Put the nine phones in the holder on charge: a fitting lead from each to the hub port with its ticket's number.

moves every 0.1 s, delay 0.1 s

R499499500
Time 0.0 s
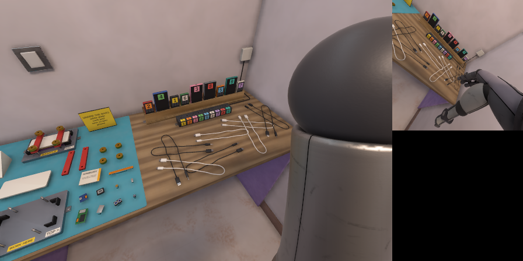C543 R591554319500600500476500597081t513490603i518589604m503590605r489590602e529511274 E486543

R499497500
R499491499e500491500
R499482499e500482500
R499473499e500475500
R499468499e501473499
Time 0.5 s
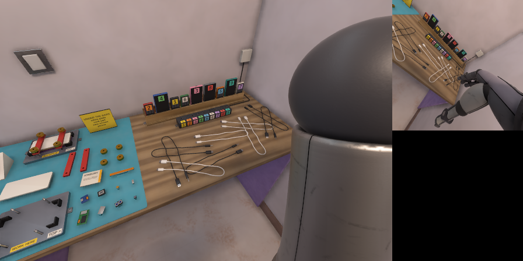C543 R591553319500600500476500597081t513490603i518589604m503590605r489590602e529511274 E486543

R499469500e501473499
R499472500e501474499
R499474500e500475500
R499475499e500475500
R499479499e499476502
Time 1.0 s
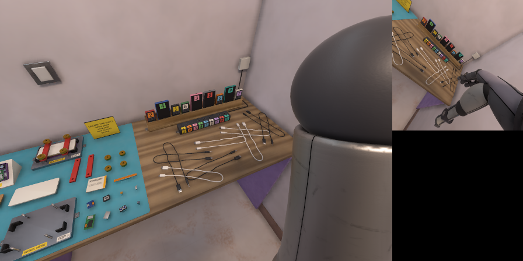C543 R591552319500600500476500597081t513490603i518589604m503590605r489590602e530510274 E486543

R498487499e499482502
hold
hold
R499499500
hold
hold
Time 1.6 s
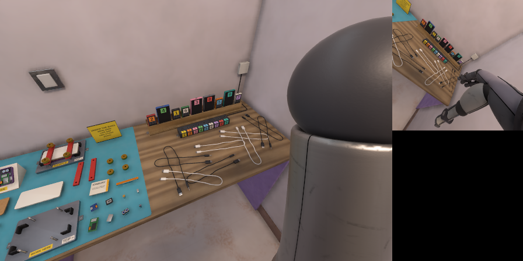C543 R591554319500600500476500597081t513490603i518589604m503590605r489590602e529511274 E486543

B500498501
B502492507
B504483517
B507472527
B509463536
B512454544
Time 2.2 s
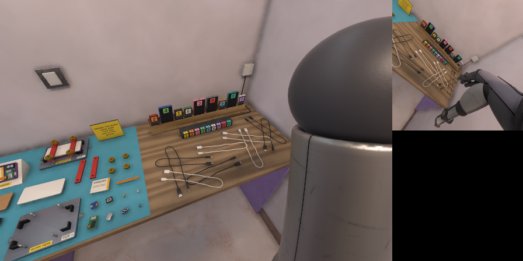C543 R591554319500600500476500597081t513490603i518589604m503590605r489590602e532511277 E486543

B514448551
B515442556
B516439560
B518436563
B518436563
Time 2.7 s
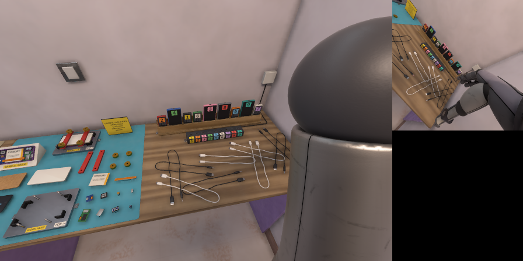C543 R591554319500600500476500597081t513490603i518589604m503590605r489590602e531511277 E486543

B518437562
B517440559
B515444555
B513450550
B511457543
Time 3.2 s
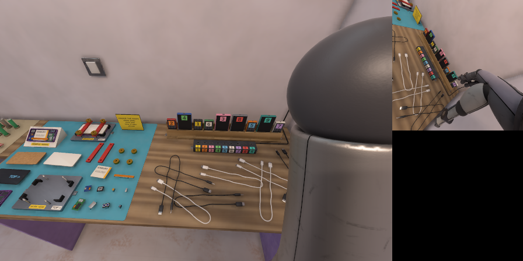C543 R591554319500600500476500597081t513490603i518589604m503590605r489590602e530511276 E486543

B509465534
B506474525
B503484515
hold
hold
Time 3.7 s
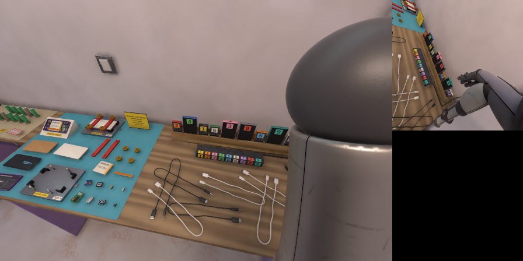C543 R590554319500600500476500597081t513490603i518589604m503590605r489590602e528511273 E486543

hold
hold
hold
hold
hold
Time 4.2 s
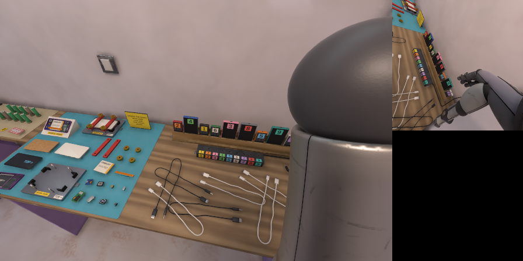C543 R591554319500600500476500597081t513490603i518589604m503590605r489590602e529511274 E486543

hold
hold
Ri499500500m500493500r500498500
Ri497500500m500474495r500479500
Ri496500500m501456478r501454487
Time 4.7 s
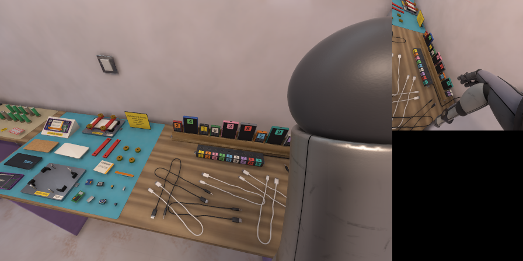C543 R591554319500600500476500597081t513490603i518589604m503588605r489589602e529511274 E486543

Ri496500500m502458461r502451465
Rm501476465r502469455
Rr501491470
Rm500498493r501499487
Rr500500496
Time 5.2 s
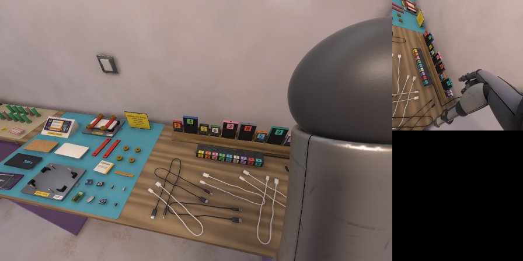C543 R591554319500600500476500597061t513490603i513589604m505537564r491534558e529511274 E486543

Rm500500499 E497501
E479509
E452520
E428530
E422532
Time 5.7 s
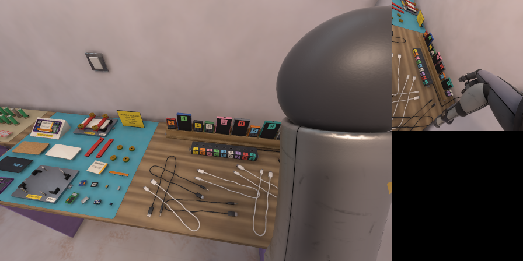C546 R580553330500600500465500594061t513489603i513589604m505537563r491534556e523510278 E479546

E439525
hold
hold
hold
hold
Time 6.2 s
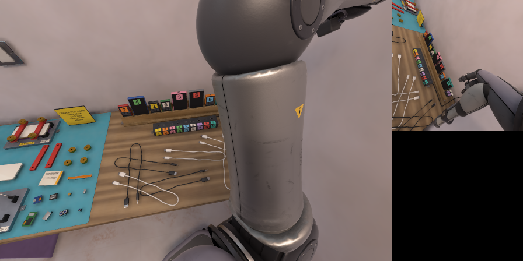C552 R552550348500600500443500582061t513489603i513589604m505537563r491534556e510507284 E465552

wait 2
R499502499t500501500i500498501
R499514495498500502500t500508501i500489498
R499530490495501505500t500511497i500485492
R498548484491502510500t500513492i500488489e508503511
R497560480487502515500t500513487i501490489e514506518
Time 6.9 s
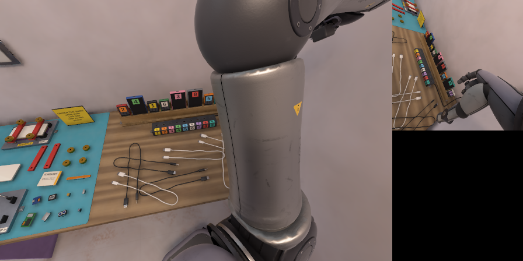C552 R551557346496600496443501582044t513499603i513574600m505537563r491534556e511508286 E465552

R493567477484502519500t500511489i501490494e521508524
R489569476482502522500t500511494i501490498e527511528
R483568475481502524500t501510498i501489500e530514531
R478566474480502525500t501511500i500495500e534519533
R472563474480500526500t501509500i500494500e534524534
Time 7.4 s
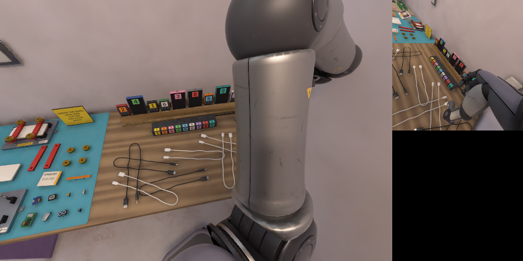C552 R547584337469592475444504583020t513516591i514560592m505537563r491534556e519511295 E465552

R465559474480498526500e534529534
R458555475481496526500t500500499i500499500e531533532
R452550475482494525500t500502498i502491496m500500499r500500499e527536531
R446545475484491522500t500499500i500498500m501500500e520538528
R441540476486488520500t501504498i501494498e512539526
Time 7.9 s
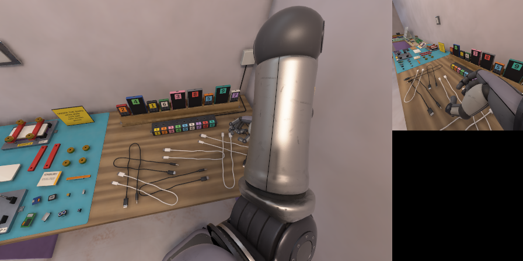C552 R527611324438558447438505578007t514524590i515551590m505537562r491534555e535527312 E465552

R436535476490485517500t500501500i499503501m500500501e502537523
R432530477494482514500t500500501r500500501e492535520
R430525478499480511500t500499501e481529516
R428522479504478508500e471524512
R427518480511476505500e461515506
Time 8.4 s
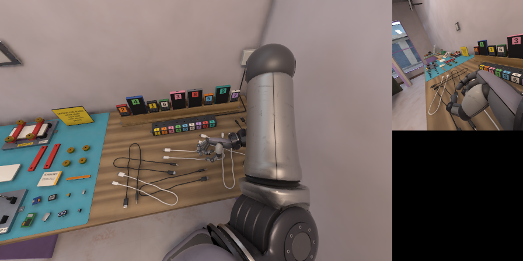C552 R499625313444536426420497559007t514525590i515554591m505537563r491534556e531542321 E465552

R426516480516475502500e452507500
R426513480522474500500e446499493
R427512479527474498500e442492485
R429512480532473496500e439486476
R432512480535472494500e438483467
